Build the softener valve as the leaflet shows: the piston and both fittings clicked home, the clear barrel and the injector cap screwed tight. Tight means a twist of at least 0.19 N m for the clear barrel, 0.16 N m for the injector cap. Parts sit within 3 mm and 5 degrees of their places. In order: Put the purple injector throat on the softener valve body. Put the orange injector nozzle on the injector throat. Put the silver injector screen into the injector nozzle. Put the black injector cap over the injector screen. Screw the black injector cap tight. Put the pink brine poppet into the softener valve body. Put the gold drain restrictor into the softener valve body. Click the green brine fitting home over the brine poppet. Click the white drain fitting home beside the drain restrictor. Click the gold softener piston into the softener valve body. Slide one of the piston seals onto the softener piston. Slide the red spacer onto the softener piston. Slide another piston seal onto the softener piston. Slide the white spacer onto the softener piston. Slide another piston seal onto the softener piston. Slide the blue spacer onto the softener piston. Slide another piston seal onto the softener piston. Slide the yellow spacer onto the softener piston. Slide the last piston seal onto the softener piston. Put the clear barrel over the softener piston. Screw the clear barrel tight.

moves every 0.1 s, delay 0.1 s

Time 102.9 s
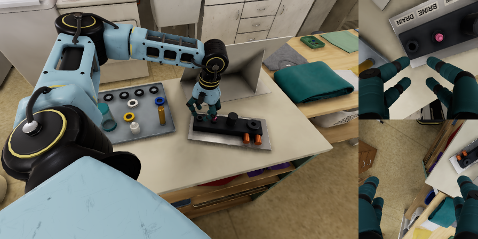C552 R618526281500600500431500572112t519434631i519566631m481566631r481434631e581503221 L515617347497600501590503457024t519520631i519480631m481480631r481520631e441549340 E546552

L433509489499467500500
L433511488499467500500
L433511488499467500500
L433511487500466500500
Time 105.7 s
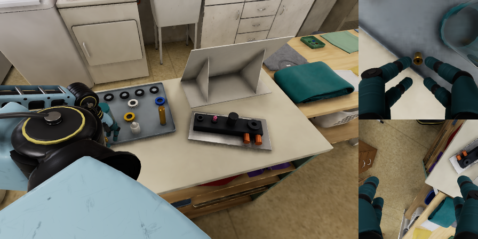C552 R618527281500600500431500572112t519434631i519566631m481566631r481434631e582503221 L431640334500600499555501584015t519516631i519484631m481487631r481514631e394542283 E546552

Lt500495500i500505500m500503500r500497500
Lt500499500i500501500m500501500r500498500
Lt500496498i500507497m500507497r500494497
Lt500493496i500512494m500511495r500489495
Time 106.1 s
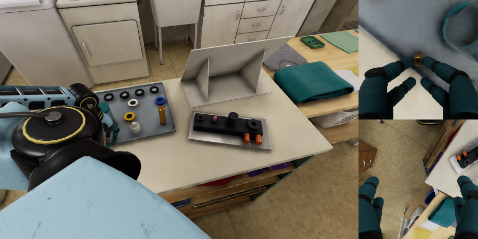C552 R618526281500600500431500572112t519434631i519566631m481566631r481434631e582503222 L431640334500600500555500584011t519513631i519486631m481490630r481511631e394542283 E546552

L500498499t500491496i500514494m500513494r500487494
L501487499
L504473500500501500500t500494498i500510496m500507497r500494497
L515457501500504500500t500496499i500506498m500509497r500492497
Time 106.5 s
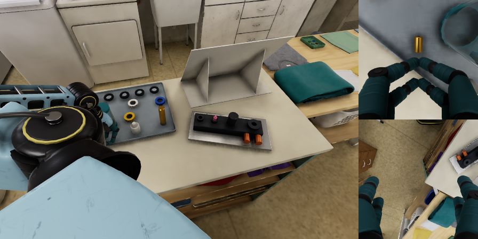C552 R618526281500600500431500572112t519434631i519566631m481566631r481434631e582503221 L432637334500600500555500583000t519507629i519495628m481494628r481506629e394541282 E546552

L528448504500507500500t500505502i500494503m500495502r500505502e500495497
L547454507500511500500t500501501i500500501m500501500r500499500e501502517
L562467510500515500500t500504502i500495503m500496502r500504502e504510540
L572482512500517500500t500498499i500502499m500504499r500496499
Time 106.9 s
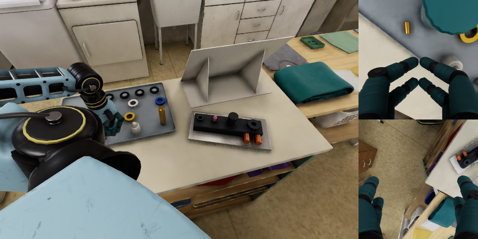C552 R619527281500600500431500572112t519434631i519566631m481566631r481434631e582503222 L445622337500600500564500577001t519510630i519493630m481493630r481508630e395540286 E546552

L578492513500518499500t500494497i500508496m500509496r500491496
L580497513500519499500t500500501i500498501m500497501r500502501
L564499509500515499500
L539499504
